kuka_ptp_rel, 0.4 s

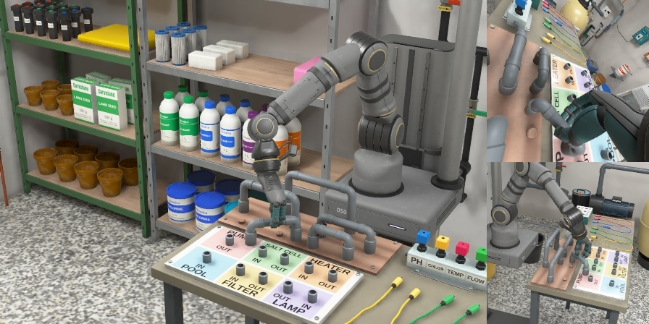R joints -2 19 -27 106 42 56 -94, 461 -82 932, -12 -13 -98, 67 72 -17, 14, tips 13 25 104, 18 51 105, 3 51 105. Torso joints 514. Base. Camera 1722 659 1752, -76 -50 -42, -55 84 0

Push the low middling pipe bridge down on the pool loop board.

PTP_REL {A1 -2.62, A2 2.18, A3 1.50, A4 -9.28, A5 -2.37, A6 4.81, A7 7.19}
GRIP(0.0)
